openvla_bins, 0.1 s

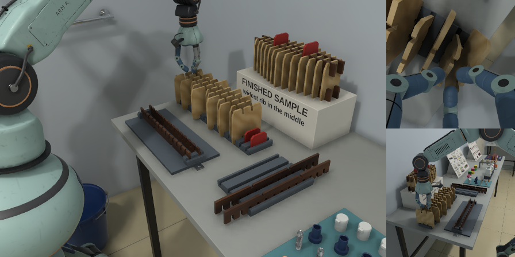R -7 -215 1209, 6 85 52, -51 -42 75, 17, tips 0 -16 147, 14 8 146, -14 8 147. Base. Camera 579, -5 -86 -52

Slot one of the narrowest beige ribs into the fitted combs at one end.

128 133 131 128 128 128 30 128 128 128 128 128 128 128 128 128 128 128 128
